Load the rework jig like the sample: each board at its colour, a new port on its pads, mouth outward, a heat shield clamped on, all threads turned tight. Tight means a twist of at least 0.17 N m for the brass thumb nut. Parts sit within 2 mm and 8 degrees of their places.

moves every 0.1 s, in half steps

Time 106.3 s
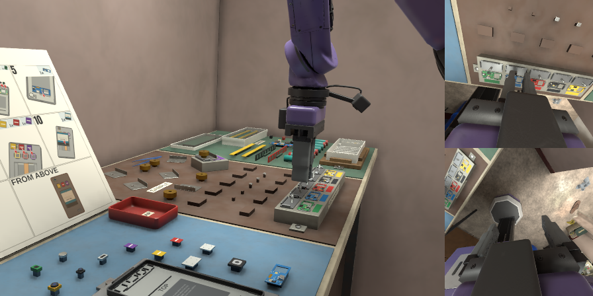C512 R630486446500600500585500552094e707461438 L538547423500600500541500591019e521438359

L405500606e472560546
L407502605500498500500e477564547
L414504597e484564548
L431518577e488558544
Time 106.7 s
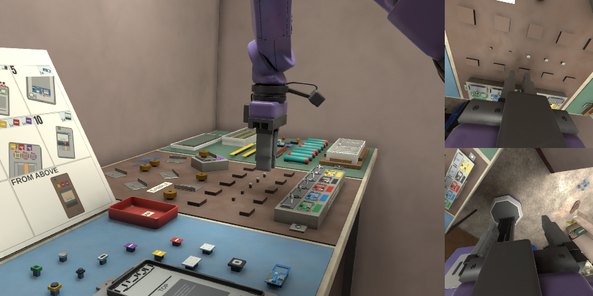C512 R630486446500600500585500552094e707462438 L524547439501600499540500592019e517448367

L450532556e493552539
L471542532e495542530
L486542516
L496532506
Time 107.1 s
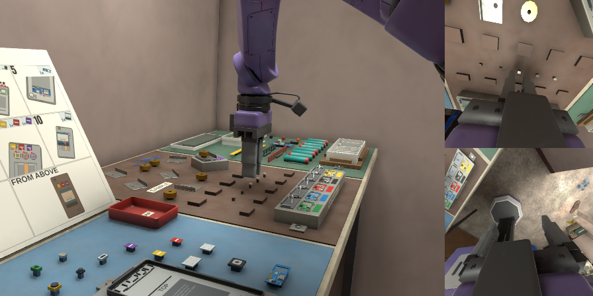C512 R630486447500600500585500552094e707461438 L519553445500600499540500592019e516455372

L499520503
L502512499
hold
hold
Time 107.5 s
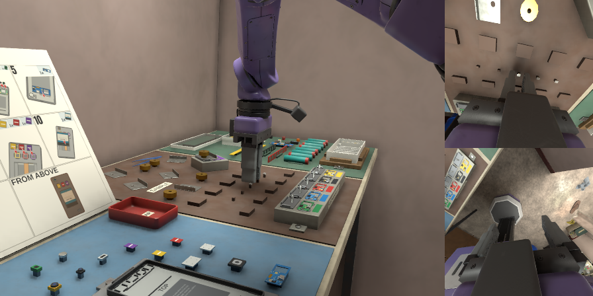C512 R630486446500600500585500552094e707461438 L519555445500600500540500592019e516457373

L500500500
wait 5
L500506500
L500510500500502500500
L500512500
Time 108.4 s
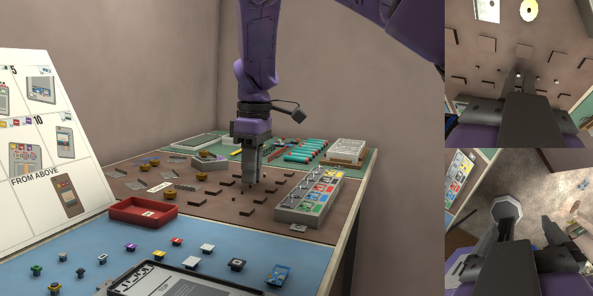C512 R630486446500600500585500552094e707461438 L519556445500600500540500591019e516457373

L500510500
L500506500500502500500
L500504500
hold
hold
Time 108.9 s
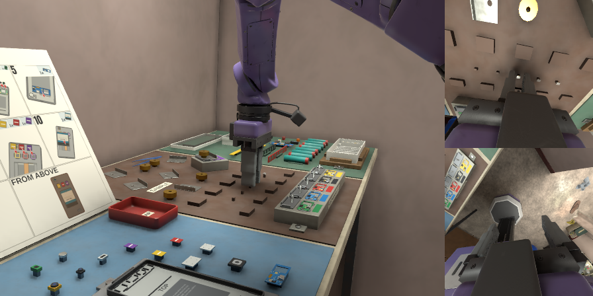C512 R630486446500600500585500552094e707461438 L519557445500600500541500591019e516458374

L500500500500500500488
hold
hold
hold
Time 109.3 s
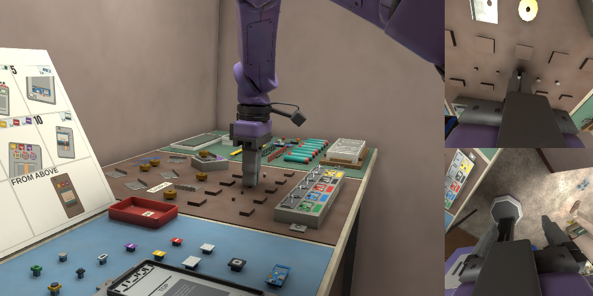C512 R630486446500600500585500552094e707461438 L519557445500600500541500591007e516458374

L500498500500500500497
L500490500500500500505
L501476497
L503456496
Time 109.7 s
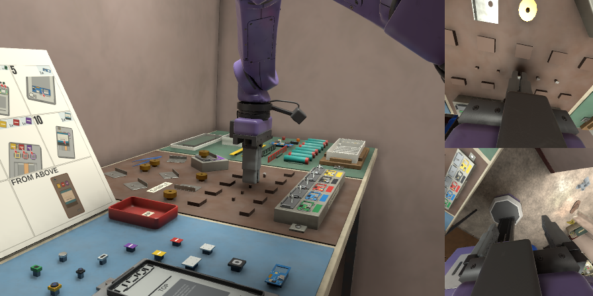C512 R630486446500600500585500552094e707461438 L519556445500600500541500591007e516457374

L510442493
L530446485
L555460472e513458478
L583478456e521454478
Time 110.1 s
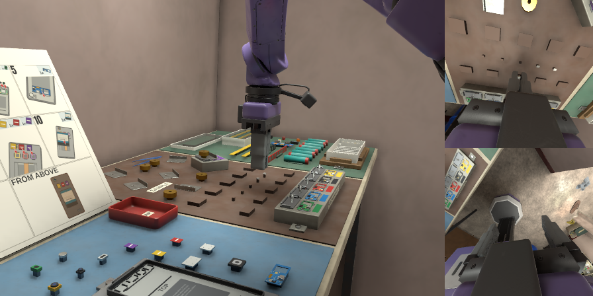C512 R630486446500600500585500552094e707461438 L524548442500600500541500591007e518451370

L603490446e530452480
L614496438e539450485
L616500437e546454488
L604506443e541462493
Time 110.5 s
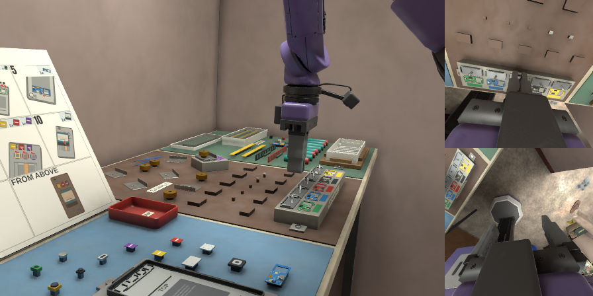C512 R630486446500600500585500552094e707461438 L542547433500600500541500591007e523443368

L584512453e538474499
L556518469e525488505
L533522481e515498508
L516520492e506504508
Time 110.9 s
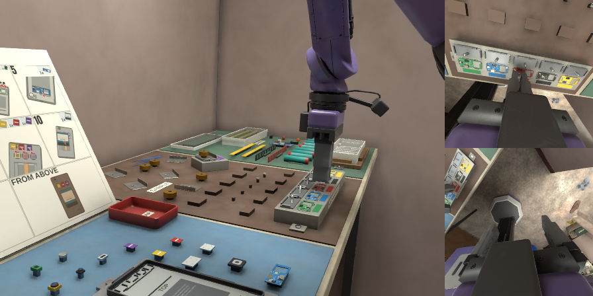C512 R630486446500600500585500552094e707461438 L551549428500600500541500591007e528440368

L507514496
L502508499
hold
hold
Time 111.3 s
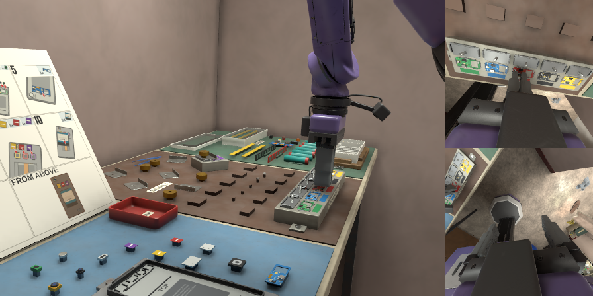C512 R630486446500600500585500552094e707461438 L551551427500600500541500591007e529441369

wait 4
L500504500
L500508500
L500510500
L500510500
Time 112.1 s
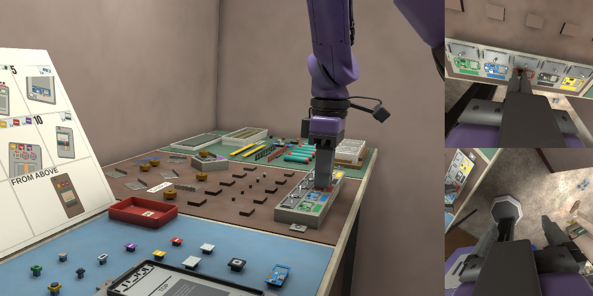C512 R630486446500600500585500552094e707461438 L551552427500600500541500591007e529441369

hold
L500504500
hold
hold
L500502500500500500510
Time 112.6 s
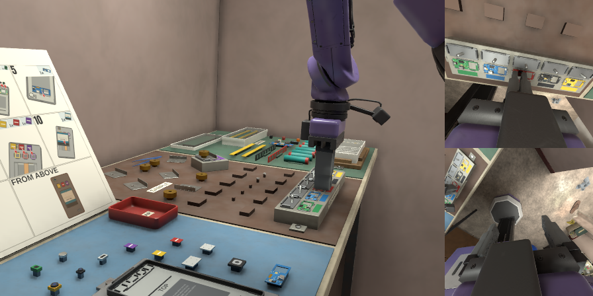C512 R630486446500600500585500552094e707461438 L551553427500600500541500591007e529442370

L500502500500500500506
hold
hold
L500498500
L500496500
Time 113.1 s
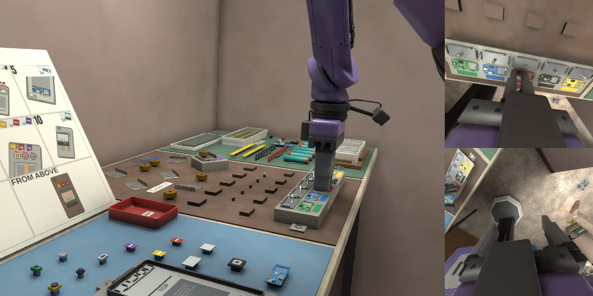C512 R630486446500600500585500552094e707461438 L551553427500600500541500591013e529442370

L500488500
L500476500
L494470505
L483468515
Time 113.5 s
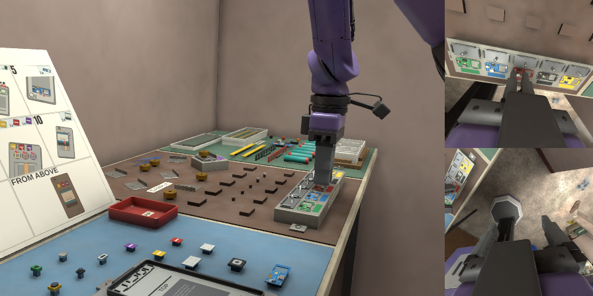C512 R630486446500600500585500552094e707461438 L551550428500600500541500591013e529440368

L463474534
L438484558e472528512
L417492580500500500506e465546524
L404498593e466560535
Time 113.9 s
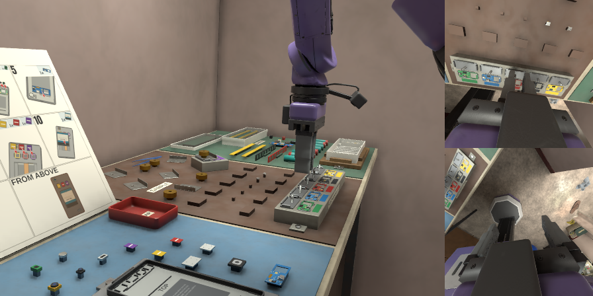C512 R630486446500600500585500552094e707461438 L542547437500600500541500591019e525443369

L399500598e472566539
L404502593501498502500e480570541
L418512577
L438528558
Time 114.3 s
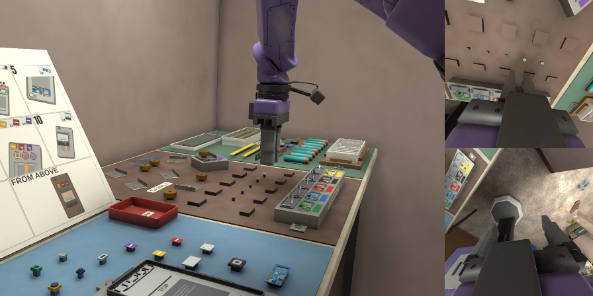C512 R630486446500600500585500552094e707461438 L529547450500600499541500591019e521454376

L461540538
L479542522
L493536508
L496526502
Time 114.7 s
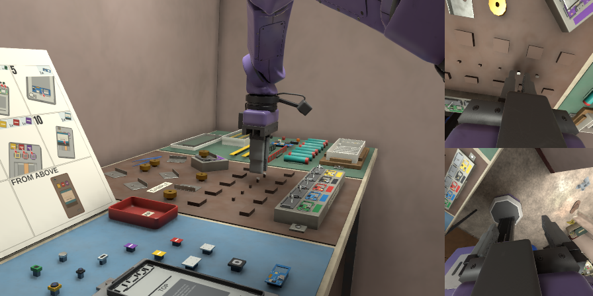C512 R630486447500600500585500552094e707461438 L524554455500600500541500591019e521461380

L500516500
hold
hold
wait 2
L500500500
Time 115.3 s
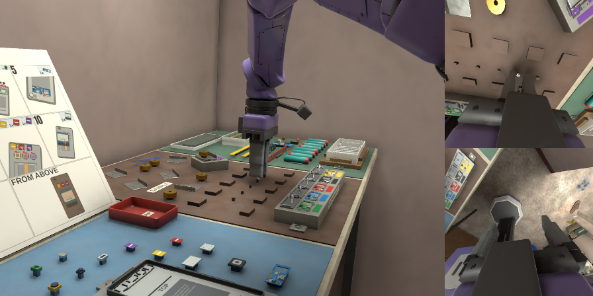C512 R630486446500600500585500552094e707461438 L524555455500600500541500591019e521462380

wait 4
L500506500
L500510500
L499512498500502500500
L500510500
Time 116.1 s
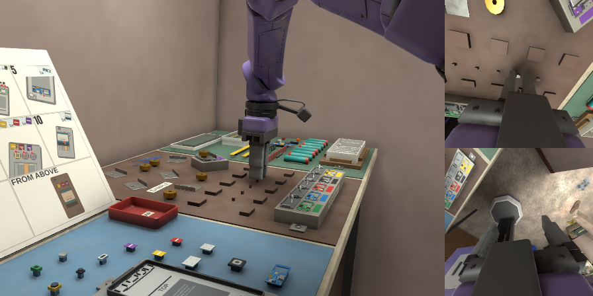C512 R630486446500600500585500552094e707461438 L524557455500600500541500591019e521463381

hold
L502504499
hold
L502502499500500500488
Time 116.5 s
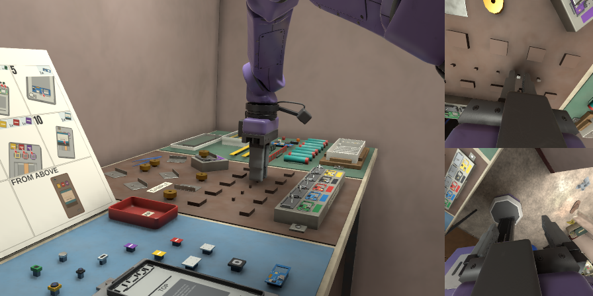C512 R630486446500600500585500552094e707461438 L524558455500600500541500591019e521463381

L500500500
hold
hold
L500498500
L500488500500500500497
